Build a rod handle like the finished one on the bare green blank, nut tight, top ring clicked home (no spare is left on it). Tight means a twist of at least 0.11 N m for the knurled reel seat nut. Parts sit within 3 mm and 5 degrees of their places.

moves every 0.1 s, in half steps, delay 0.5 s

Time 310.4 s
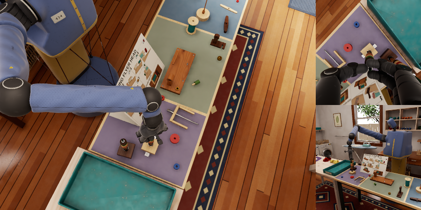C569 R506802327500600500408500461000t500490657i515502656m485503656e399687328

R500498503500500500500t500510495
Rm500497499
Rt500510495i500496499m500496499
hold
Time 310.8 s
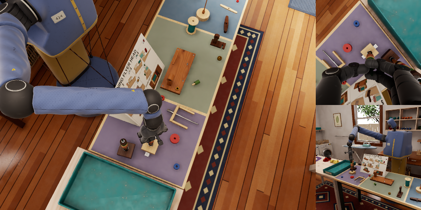C569 R506805327500600500408500461000t500491657i515500656m485501656e400689327

Ri500495498
Rt500510494m500495498
R496502501t500514491i500492495m500492496
R494506499
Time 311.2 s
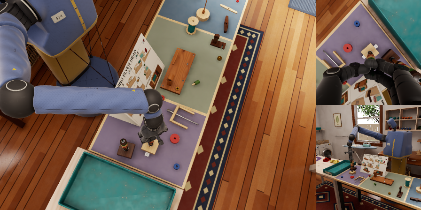C569 R506805327500600500408500461000t500493657i515500657m485501656e400689328

R493510500i500492495
R493514500t500514491
R492518499m500492496
R492520499i500492496
R492524499
R490528497
R489532498
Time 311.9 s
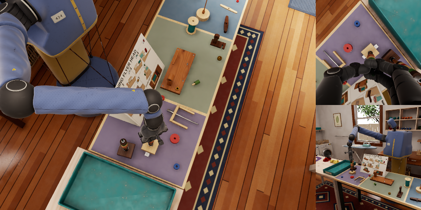C569 R507805327501600500408500461000t500493657i515499656m485499656e400689327

R489536498
R488540497m500493497
R488544497501502502500
R488548497
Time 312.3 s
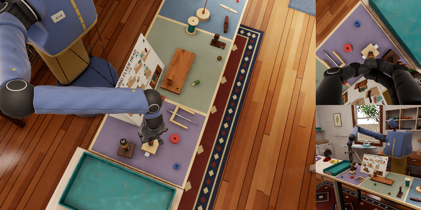C569 R507805327501600500408501461000t500493657i515499656m485499656e400690327

R488550497
R488552497
hold
hold
